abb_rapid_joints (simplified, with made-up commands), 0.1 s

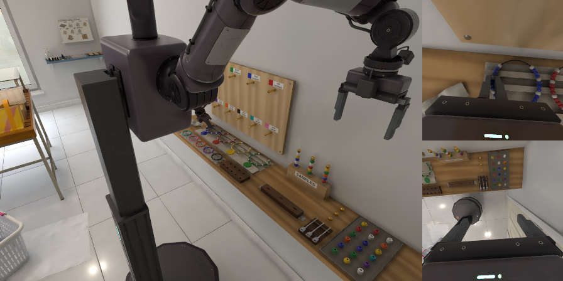R joints 4 139 -12 100 -74 47 100, 370 -505 522, 0 0 -100, 0 -100 0, 110. L joints 34 24 27 23 -24 -35 -16, 607 511 23, 50 0 -86, 0 -100 0, 9. Torso joints 881. Base. Camera -214 -731 793, 48 71 -51, 82 -57 -2
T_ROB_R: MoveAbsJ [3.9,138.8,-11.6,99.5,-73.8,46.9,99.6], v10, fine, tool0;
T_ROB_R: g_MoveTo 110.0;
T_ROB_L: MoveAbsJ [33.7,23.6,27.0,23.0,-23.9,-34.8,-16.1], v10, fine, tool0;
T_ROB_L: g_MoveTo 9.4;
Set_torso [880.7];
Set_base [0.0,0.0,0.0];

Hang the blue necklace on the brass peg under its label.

T_ROB_R: MoveAbsJ [4.0,138.8,-11.7,99.6,-73.8,46.9,99.6], v10, fine, tool0;
T_ROB_L: MoveAbsJ [31.1,23.0,27.5,28.0,-25.5,-36.9,-13.9], v200, fine, tool0;
T_ROB_L: g_MoveTo 0.2;
Set_base [0.1,0.0,0.0];
